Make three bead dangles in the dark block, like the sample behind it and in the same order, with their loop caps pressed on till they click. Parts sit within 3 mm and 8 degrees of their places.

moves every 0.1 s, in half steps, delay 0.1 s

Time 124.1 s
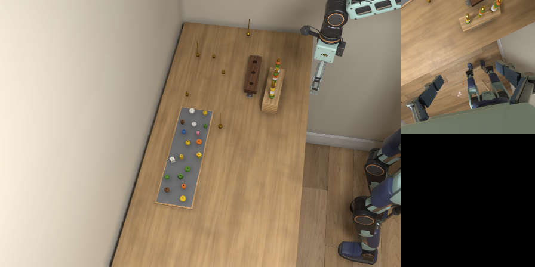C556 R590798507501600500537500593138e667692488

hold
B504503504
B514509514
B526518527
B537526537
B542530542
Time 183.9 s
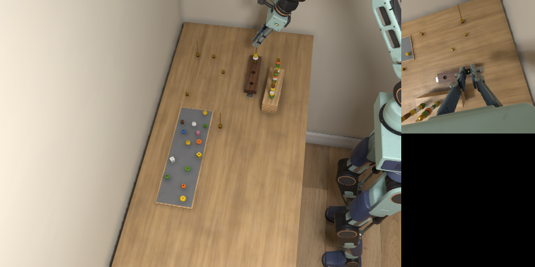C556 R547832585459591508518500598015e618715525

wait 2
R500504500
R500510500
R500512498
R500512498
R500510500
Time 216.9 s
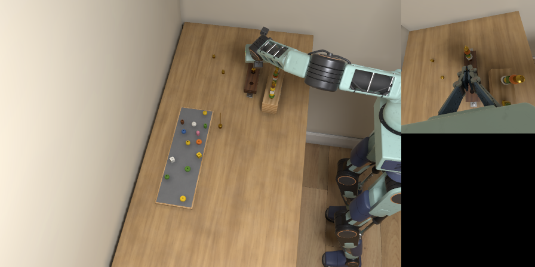C556 R544842570502582558600500497001e575741461

R500508500
R500506500
R500506500
R500508500
R500508500
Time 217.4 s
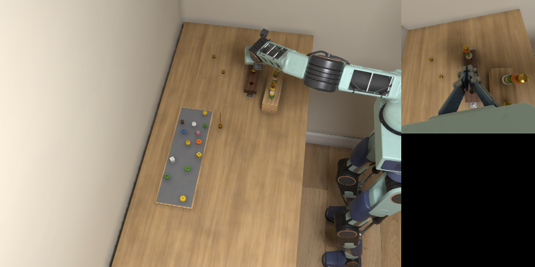C556 R544844570502582558600500497001e575742461

R500506500
R500506500
R500506500
hold
hold
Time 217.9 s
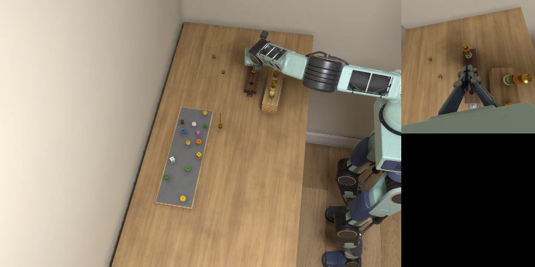C556 R544846570502582558600500497001e574743461

hold
R500500498500500500510
hold
R500500500
hold
hold
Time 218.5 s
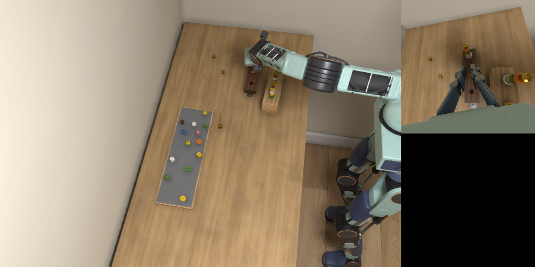C556 R544846570502582558600500497016e574743461

hold
R500476500e504492493
R500452500e514476488
R497434495498498500500e522462489
R496428491498494500500e526456488
R487446479498484500500
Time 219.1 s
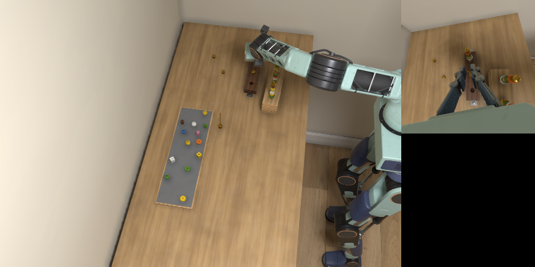C556 R543837569501582557600500498016e577738460

R477470466496476499500
R471490456496470499500
R470500452496466499500
R469502448493464498500
R467502448493464498500
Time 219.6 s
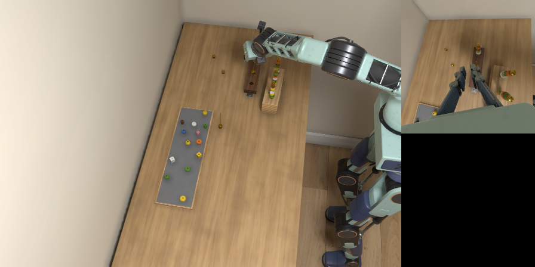C556 R537830560489584553598500521016e585725459

R467502448493462498500
R469502448493464498500
R469500450493464498500
R466502446493464496500
R467502448493464496500
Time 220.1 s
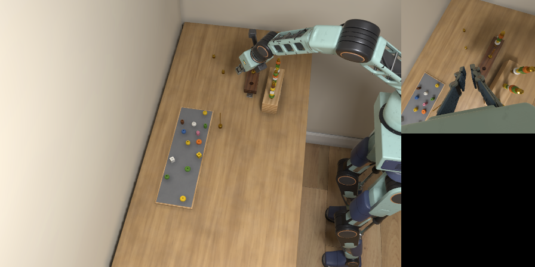C556 R529830545475587541585500553016e593715465

R469502448495464495500
R469502448495464497500
R468502446495464495500
R469502448495464495500
R469502448495464495508
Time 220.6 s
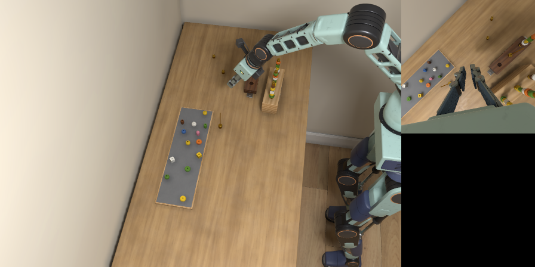C556 R520831531467590527563499578016e597711473

R469504448497464495500
R469504448497462495500
R471504447496462493500
R469502450497464495500
R468502446499464494500
